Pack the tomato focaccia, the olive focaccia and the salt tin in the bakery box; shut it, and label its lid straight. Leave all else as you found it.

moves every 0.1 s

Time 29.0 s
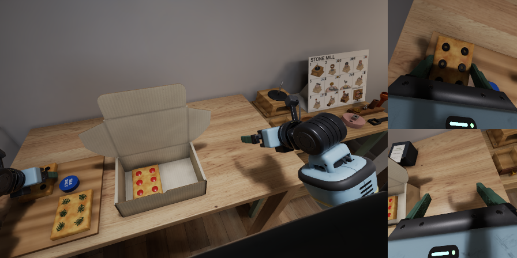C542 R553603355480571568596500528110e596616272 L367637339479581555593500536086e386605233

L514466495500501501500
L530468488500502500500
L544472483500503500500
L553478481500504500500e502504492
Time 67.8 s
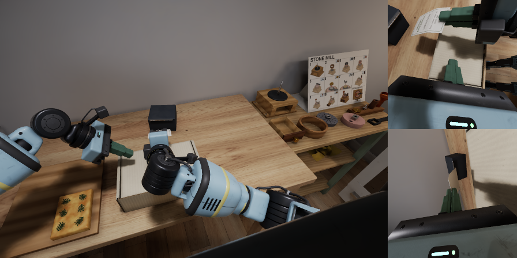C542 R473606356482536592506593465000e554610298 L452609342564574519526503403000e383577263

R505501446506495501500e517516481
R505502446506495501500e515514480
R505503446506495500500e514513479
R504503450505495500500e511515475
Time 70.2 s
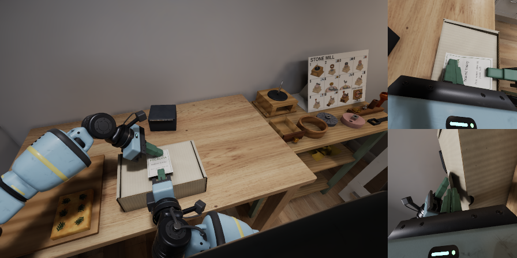C542 R476618332475526593507597475000e564622279 L473620352565574518524503403000e400582274

hold
hold
hold
R500499498
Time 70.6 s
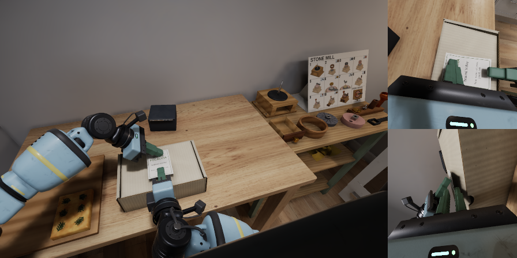C542 R476618332475526593507597475013e564622279 L473620352565574518524503403000e400582274

R503497489
R507494481
R518490485
R530487495e526498500 L499503500
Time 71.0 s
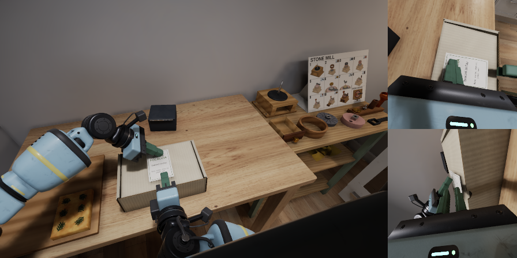C542 R481615326475526593507597475013e566623276 L473620352565574519524503403000e401582274

R541486506e538493507 L500497500
R547486514500500500540e545488509 L500491497
R549487519499500500540e549483509 L503491488e490495496
R547491523498501500540 L505499479
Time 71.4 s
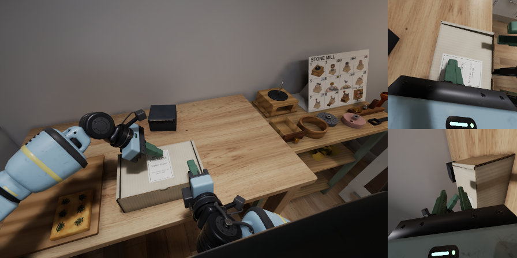C542 R501609331475527593507596474036e585618278 L474617348564574518524503403000e398581273

R545497527496501499532e543483496 L504508483
R544501531495500499500e539486488 L501512494
R543504533495500499500e538482492 L500508500
R543506534494500498500e534481495 L500503500
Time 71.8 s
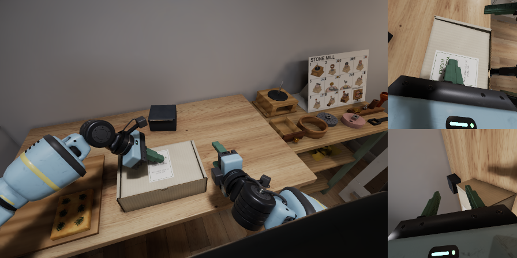C542 R520610345476534591509594467060e603611276 L474620346565574519524503403000e396583271

R543505535494500498500 L500496499
R539505532494500499500e528477500 L501491497
R524501520497501499500 L503492488
R508501506 L505500480
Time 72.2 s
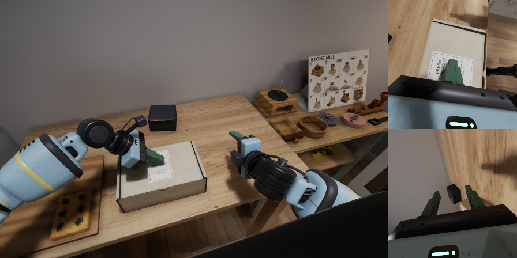C542 R532611355477541588510591461060e614602276 L475618342564574518524503403000e395582270

L504508484
R499500499500500500500 L501511494
L500509499
L500502500
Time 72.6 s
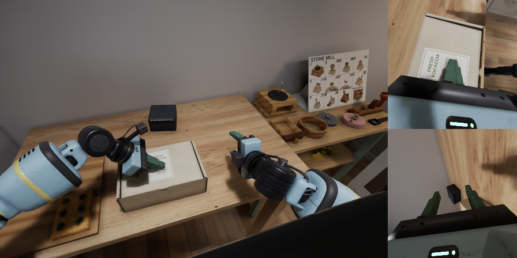C542 R533611355477541588510591461060e614602276 L476620339565574519524503403000e393584268

L501496500
L501490497
L504492488
L505500480
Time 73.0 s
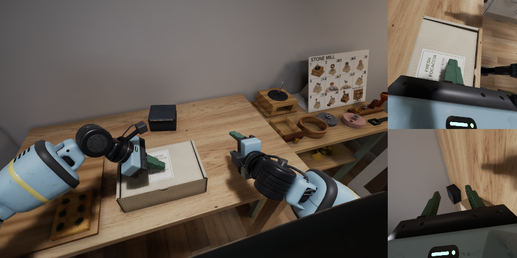C542 R533611355477541588510591461060e614602276 L477618336565574518524503403000e392583267

L504508484
L501511494
L500508499
hold
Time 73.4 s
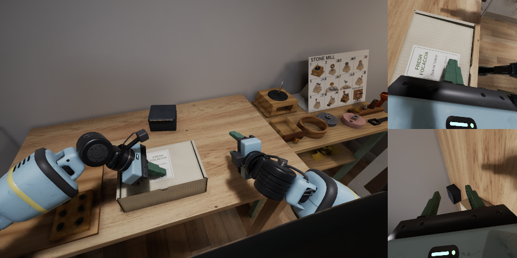C542 R533611355477541588510591461060e614602276 L478621333565574518524503403000e391585265

L500503500
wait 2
L492488498499500501540
L483474494499500501540e484483496
L469469489500500500540
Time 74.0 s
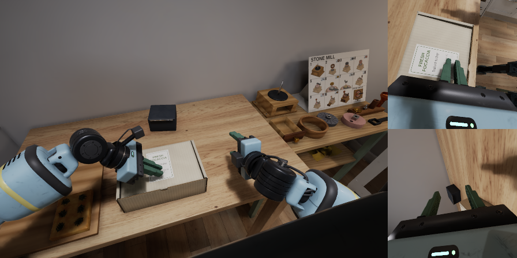C542 R532611355477541588510591461060e614602276 L474615331564574518524502403016e388582264

L458478483500500500540
L452483480500500500530
R500500500 L452483480
L452484480
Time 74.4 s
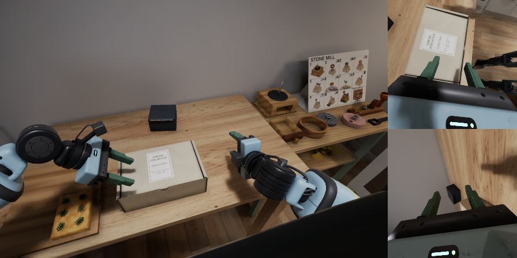C542 R533611355477541588510591461060e614602276 L455607324564574519525503403060e375577252

L456485482
L472491489
L491497496
hold
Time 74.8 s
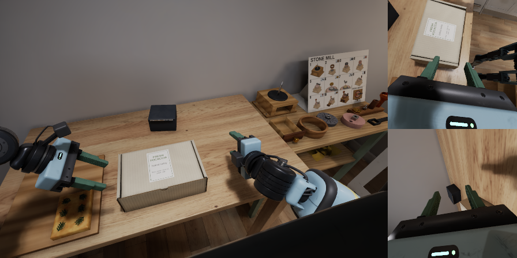C542 R533611355477541588510591461060e614602276 L442603319564574518525503403060e369573243

L501500501
hold
hold
hold
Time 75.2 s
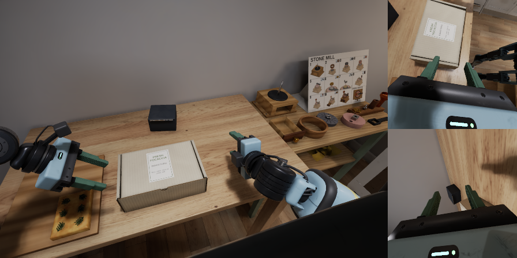C542 R533611355477541588510591461060e614602276 L442603319564574518524503403060e369573243

hold
hold
hold
hold
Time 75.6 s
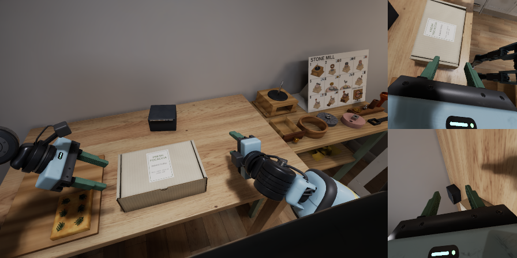C542 R533611355477541588510591461060e614602276 L442603319564574518524503403060e368573243

hold
hold
hold
hold
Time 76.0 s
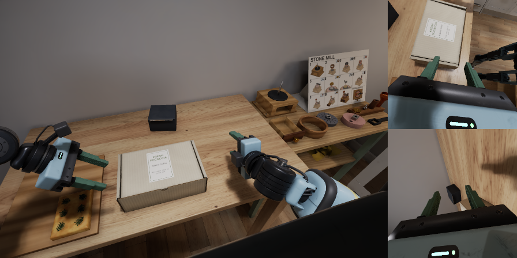C542 R533611355477541588510591461060e614602276 L442603319564574518524503403060e369573243

done
